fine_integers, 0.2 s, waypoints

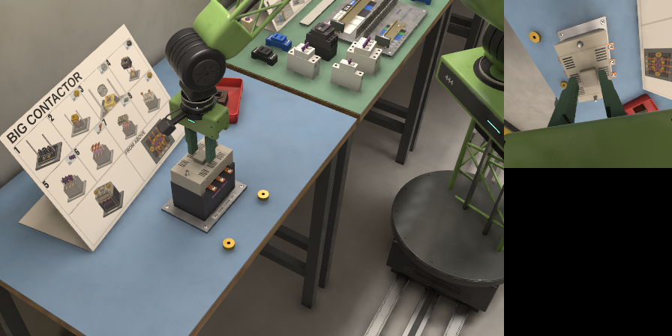R 941 131 138, 0 0 -100, 61 -79 0, 34. Base. Camera 1154 1017 1024, -24 -66 -71, -94 34 1
94146,13072,13789,29700,10205,28,3441,0,0,0

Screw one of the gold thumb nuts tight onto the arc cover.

93957,16113,14889,29655,10335,28,3441,-4,-18,3
